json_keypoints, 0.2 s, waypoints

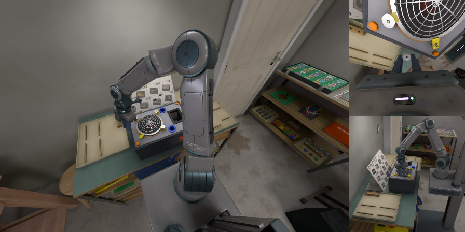R 431 202 1064, -11 21 -97, -87 -49 -1, 23. Base. Camera -7 118 1599, 58 -27 -77, -42 -91 0
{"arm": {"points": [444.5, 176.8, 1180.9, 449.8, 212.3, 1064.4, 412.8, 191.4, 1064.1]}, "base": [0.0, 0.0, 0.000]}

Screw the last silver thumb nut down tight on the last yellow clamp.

{"arm": {"points": [404.6, 156.2, 1190.9, 401.6, 189.7, 1074.3, 372.9, 166.8, 1074.2]}, "base": [0.0, 0.0, 0.001]}
